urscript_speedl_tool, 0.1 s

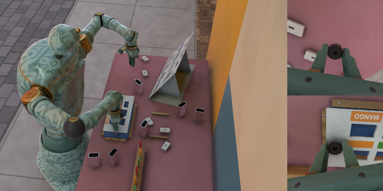R -133 1338 1103, 0 100 0, -17 0 99, 28. L -60 1339 1632, 0 100 0, -40 0 91, 29. Base. Camera 2244, 1 71 71, 100 -1 0

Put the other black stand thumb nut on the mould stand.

speedl(in_tool([0.000, 0.000, 0.000, 0.00, 0.00, 0.00]), a=5) # right
rq_move(213) # right
speedl(in_tool([0.114, -0.198, -0.022, 0.01, 0.00, 0.15]), a=5) # left
rq_move(255) # left
set_base([0.000, 0.000, 0.00])
